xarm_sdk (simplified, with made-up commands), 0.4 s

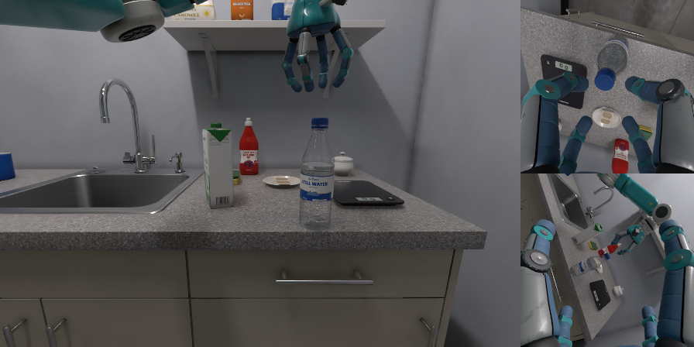R 332 -70 321, 15 99 -7, 96 -13 26, 126, tips 0 -73 123, 72 0 123, 0 72 123, -72 0 123. L 521 303 276, 20 0 -98, -95 -23 -20, 54, tips 0 34 123, 34 0 123, 0 -34 123, -34 0 123. Camera 143 66 209, 69 69 -22, 71 -71 0
right.set_servo_cartesian([331.9, -70.3, 321.3, 104.7, -74.1, 157.2])
right.set_gripper_position(850)
right.move_thumb(0.0, -72.5, 123.2)
right.move_index(72.4, 0.0, 123.3)
right.move_middle(0.0, 72.4, 123.3)
right.move_ring(-72.4, 0.0, 123.3)
left.set_servo_cartesian([520.6, 302.9, 276.4, -168.6, -2.6, -77.2])
left.set_gripper_position(366)
left.move_thumb(0.0, 33.8, 123.0)
left.move_index(34.5, 0.0, 122.8)
left.move_middle(0.0, -33.8, 123.0)
left.move_ring(-33.8, 0.0, 122.9)

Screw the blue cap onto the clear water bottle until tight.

right.set_servo_cartesian([331.8, -70.1, 320.9, 104.7, -74.1, 157.2])
left.set_servo_cartesian([471.7, 300.6, 296.7, -156.2, -4.6, -77.9])
left.set_gripper_position(368)
left.move_thumb(0.0, 34.0, 123.0)
left.move_index(34.6, 0.0, 122.7)
left.move_middle(0.0, -34.0, 123.0)
left.move_ring(-33.9, 0.0, 123.5)
